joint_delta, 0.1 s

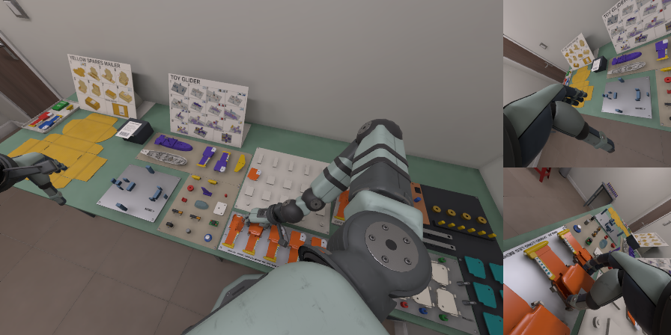R joints 88 60 24 131 -19 32 -111, 305 -176 45, 1 4 -100, 75 66 4, 49, tips 13 7 105, 20 69 105, 5 69 105, -8 34 52. L joints 158 28 28 113 38 -9 -16, 520 213 389, 0 0 -100, -100 0 0, 81, tips 13 10 103, 18 -89 104, 3 -89 105, -11 -90 102. Torso joints 829. Base. Head -31 54. Camera 116 -39 749, 50 -30 -81, -52 -85 0

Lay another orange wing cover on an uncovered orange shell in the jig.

R484495503499485505490485t500504500i500499500m500498500r500500500 L501500500501500500500500 B500500500
